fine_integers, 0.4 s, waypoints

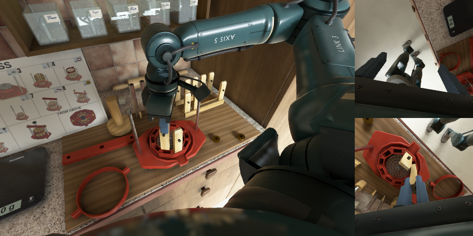R 345 -204 1090, 2 1 -100, -70 71 -1, 10. L 282 281 1244, 0 0 -100, 65 -76 0, 110. Base. Head -38 45. Camera 94 -50 1410, 56 -44 -70, -61 -79 0
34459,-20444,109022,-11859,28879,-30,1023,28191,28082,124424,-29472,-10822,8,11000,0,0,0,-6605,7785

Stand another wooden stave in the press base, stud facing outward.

34427,-20557,107025,-11848,28878,-56,22,28198,28087,124424,-29473,-10823,7,11000,1,0,0,-6602,7784
